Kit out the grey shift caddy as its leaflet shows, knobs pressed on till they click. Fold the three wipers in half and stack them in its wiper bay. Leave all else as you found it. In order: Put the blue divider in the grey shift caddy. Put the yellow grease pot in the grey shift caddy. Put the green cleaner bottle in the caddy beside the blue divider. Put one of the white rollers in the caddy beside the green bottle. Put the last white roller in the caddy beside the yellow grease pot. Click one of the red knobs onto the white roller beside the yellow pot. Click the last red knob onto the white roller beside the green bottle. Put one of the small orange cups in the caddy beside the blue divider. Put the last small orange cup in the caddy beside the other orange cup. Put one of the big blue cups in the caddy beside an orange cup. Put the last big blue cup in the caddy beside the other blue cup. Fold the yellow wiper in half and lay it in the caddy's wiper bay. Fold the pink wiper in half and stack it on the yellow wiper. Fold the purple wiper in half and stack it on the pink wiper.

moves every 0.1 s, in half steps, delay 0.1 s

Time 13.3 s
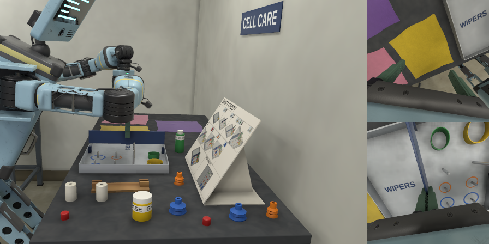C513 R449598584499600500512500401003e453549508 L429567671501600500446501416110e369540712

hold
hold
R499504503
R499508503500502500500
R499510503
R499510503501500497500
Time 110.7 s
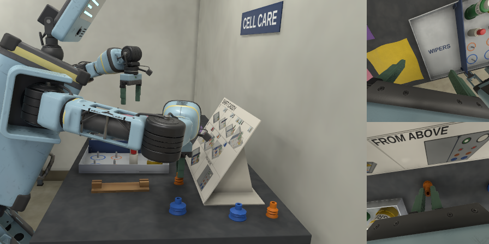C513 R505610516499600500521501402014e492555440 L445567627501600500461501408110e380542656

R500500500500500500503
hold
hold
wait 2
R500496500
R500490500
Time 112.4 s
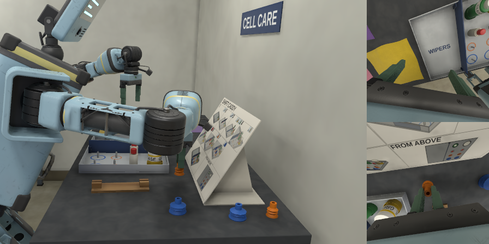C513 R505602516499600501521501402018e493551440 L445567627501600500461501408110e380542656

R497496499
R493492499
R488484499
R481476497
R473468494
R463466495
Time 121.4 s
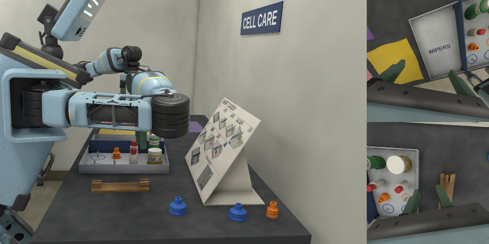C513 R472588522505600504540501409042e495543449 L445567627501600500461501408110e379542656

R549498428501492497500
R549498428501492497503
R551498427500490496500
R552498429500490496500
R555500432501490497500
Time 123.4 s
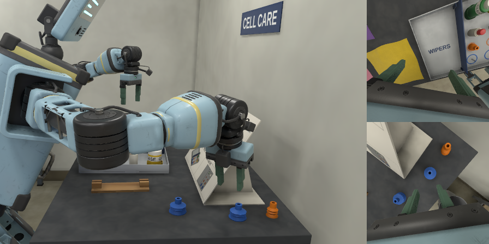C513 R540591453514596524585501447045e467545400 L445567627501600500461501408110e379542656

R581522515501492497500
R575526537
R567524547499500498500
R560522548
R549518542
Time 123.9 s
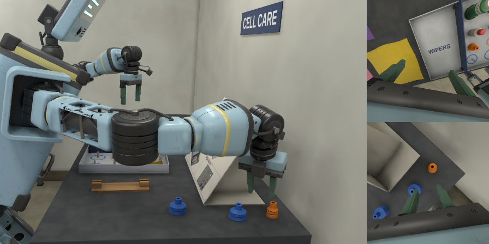C513 R561597457514595527588500453045e481548415 L445567627501600500461501408110e380542656

R539516533
R528510523
R515506513
R507502506
hold
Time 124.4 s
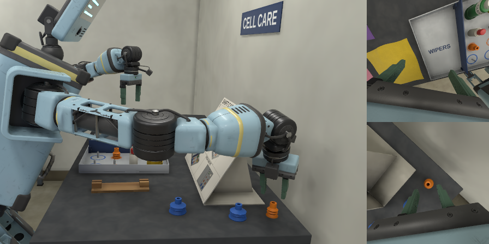C513 R570600464514595527588500453045e488549428 L445567627501600500461501408110e380542656

hold
hold
R501504502
R502508504500500500497
R502516505500500500496e502500504
R503524507e503504507
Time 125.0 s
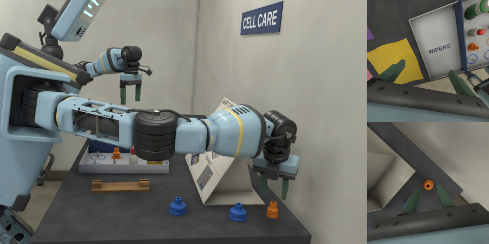C513 R571601465515595527588500453045e489550429 L445567627501600500461501408110e380542656

R506528508e502506510
R504528509500500500497e502508510
R503524507
R502520505500500500497
R503516503
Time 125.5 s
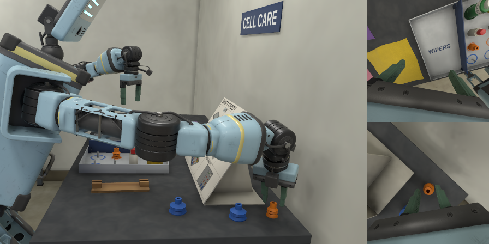C513 R572608467515595527588500453038e490552432 L445567627501600500461501408110e380542656

R503510503
hold
hold
R500500500
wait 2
R500500500500500500497
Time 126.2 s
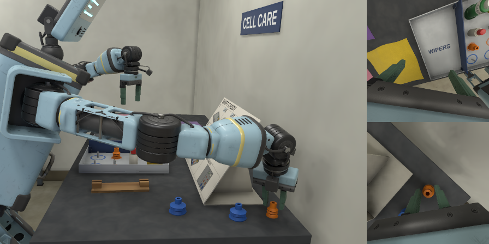C513 R572610467515595527588500453035e490553433 L445567627501600500461501408110e380542656

R500500500500500500496
R500500500500500500497
hold
R500500500500500500497
hold
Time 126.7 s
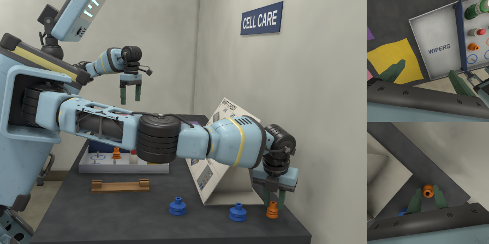C513 R572611467515595527588500453026e490553433 L445567627501600500461501408110e380542656

R500500500500500500497
hold
R500500500500500500497
hold
hold
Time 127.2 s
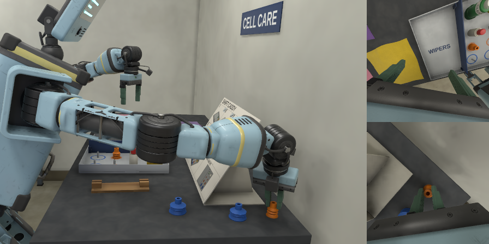C513 R572611467515595527588500453020e490553433 L445567627501600500461501408110e380542656

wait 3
R498496501500500500497
R497490499
R498480495
R497474493
R496470491
R496472491
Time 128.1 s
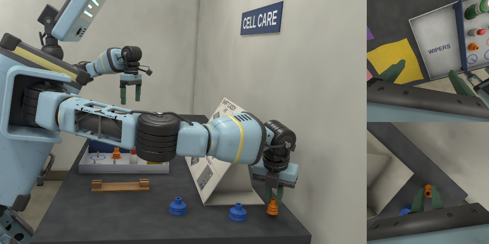C513 R572607466515595527588499453017e490551431 L445567627501600500461501408110e380542656

R498480495
R499488498
R499494498
hold
hold
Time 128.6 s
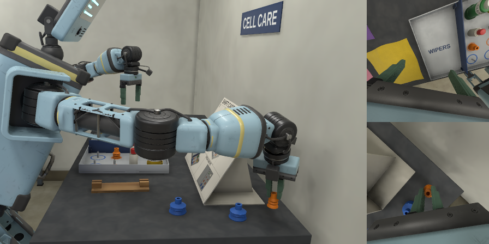C513 R571602465515595527588500453017e489549430 L445567627501600500461501408110e380542656

hold
R497498497
R490496493
R485492485
R478488479
R467482471
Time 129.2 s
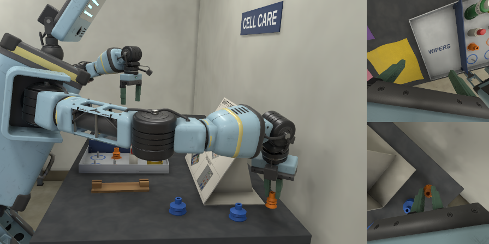C513 R569601463515595527588500453017e488549426 L445567627501600500461501408110e380542656

R460478463
R452474456
R445470454
R437470460500502500500
R430472474500504500500
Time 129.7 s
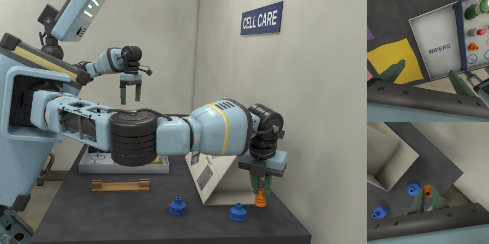C513 R558594453515595527588499453017e478547411 L445567627501600500461501408110e380542656

R429478503501512502500
R430488531501522502500
R432494550501526502500
R435494555501526502500
R435494557499524503500
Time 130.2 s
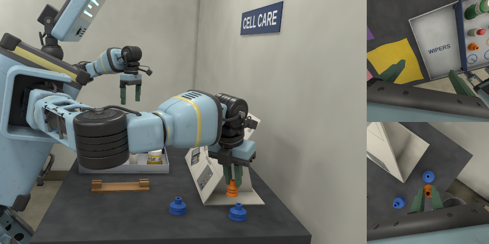C513 R539589456519595524580499440017e466545399 L445567627501600500461501408110e380542656

R435496557498524501500
R435496557500526500500
R435496557501526502500
R435494557501524502500e516496512
R437494556500524500500e520496515
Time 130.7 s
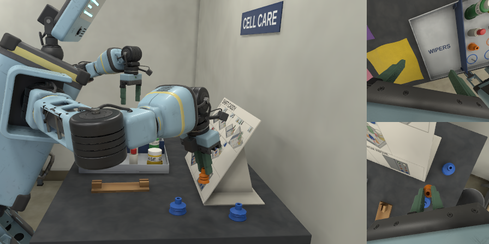C513 R521588473524595519563499423017e466545399 L445567627501600500461501408110e380542656

R435496557500526500500e529496526
R436498559501526502500
R442496561500522500500
R442498563500518500500
R443500564500516500500
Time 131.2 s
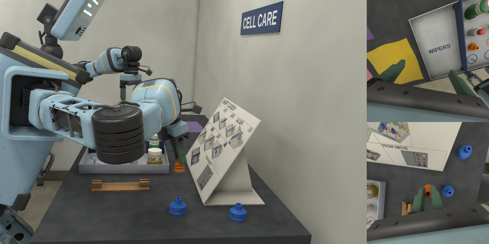C513 R503586491528595512543499410017e477545411 L445567627501600500461501408110e379541656

R444500566501516502500e553496571
R446500565503516501500
R446500565502516499500
R447500567500514500500
R447500567500514500500
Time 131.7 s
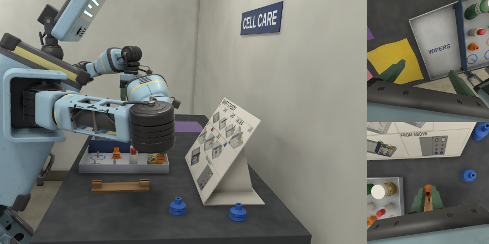C513 R489586508530595509530500405017e489544428 L445567627501600500461501408110e380542656

R443500564500516500500e531482609
R440502562500516500500e522460604
R436502559e513452599
R435504555e505464596
R431506552501500502500e495466598
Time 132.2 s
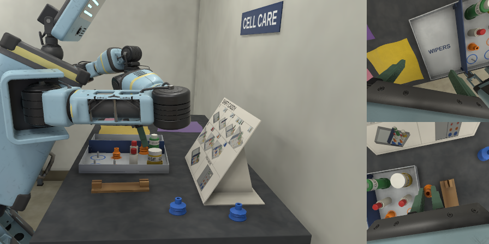C513 R473586526531595505518500402017e496537458 L445567627501600500461501408110e380541656

R430506549e488466597
R427506548e481474600
R429506547
R436506543
R444512538
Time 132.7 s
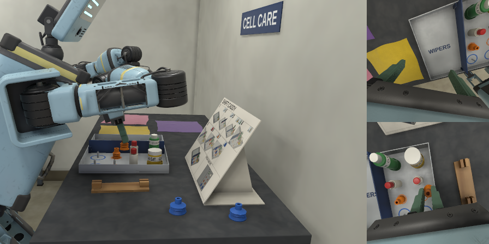C513 R453588540530595505518500402017e493531485 L445567627501600500461501408110e380542656

R465528524
R483542512
R495544504501500502500
R498536501
R500524500
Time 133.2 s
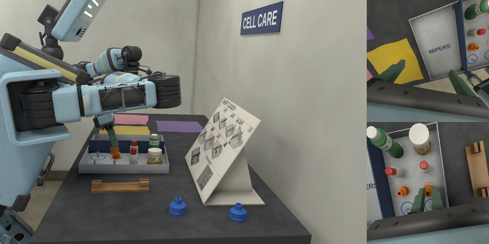C513 R445596546530595505518500402017e489536497 L445567627501600500461501408110e380542656

R500514500
R500508500
hold
hold
hold
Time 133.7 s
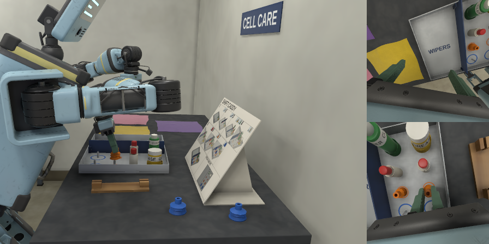C513 R445600546530595506518500402017e490538497 L445567627501600500461501408110e380542656

R500502500
R500504500
R500506500
R501510502
R501512502
R500510500
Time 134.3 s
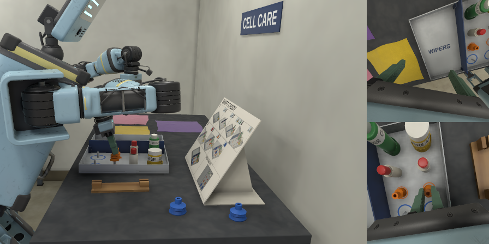C513 R445602546530595506518500402017e490539498 L445567627501600500461501408110e380542656

R500510500
R500510500
R500508500
R500506500
hold
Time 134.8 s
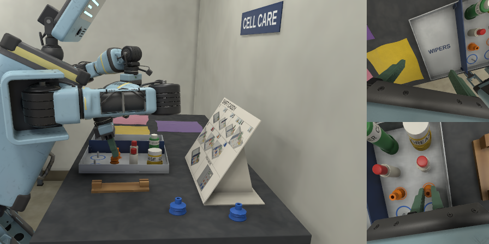C513 R445605546530595506518500402017e490541498 L445567627501600500461501408110e380542656

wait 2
R498502501
R498504501
R500508500
R500510500
R500510500
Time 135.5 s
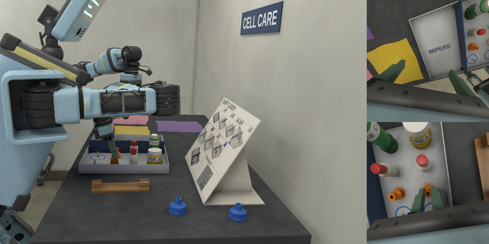C513 R444606546530595506518500402017e489542498 L445567627501600500461501408110e380542656

R500510500
R500508500
R500504500
R500502500
hold
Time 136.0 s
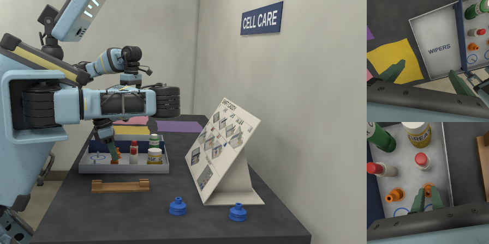C513 R445608546530595506518500402017e489543498 L445567627501600500461501408110e380542656

hold
R500502500500500500509
R500500500500500500516
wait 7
R500494500
R500486500500500500503e500484500
